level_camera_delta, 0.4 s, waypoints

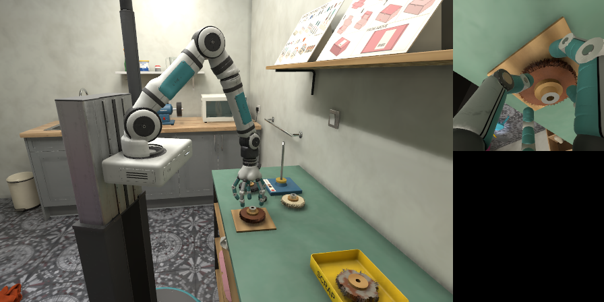R 100 520 971, 1 100 -10, 10 -10 -99, 73, tips 0 -3 143, 49 -16 147, 38 52 150, -39 53 150, -49 -16 147. Base. Camera 1413, 0 30 95, 100 0 0

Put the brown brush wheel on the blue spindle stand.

R500507500500500500527t500500500i501500500m513518495r487518495l499500500
